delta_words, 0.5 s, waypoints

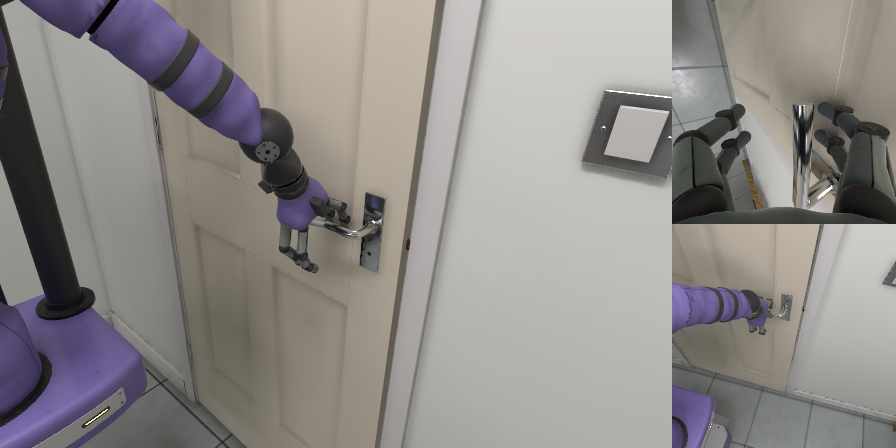R -9 355 652, 32 86 39, 54 -51 67, 81, tips 18 -51 146, 18 46 147, -18 45 147, -18 -50 147. Camera 1332, 2 44 90, 100 -5 0

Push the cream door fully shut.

R right 16 away 18 ccw 2 tipleft 1 open 11t500499500i500512499m500514499r500500500
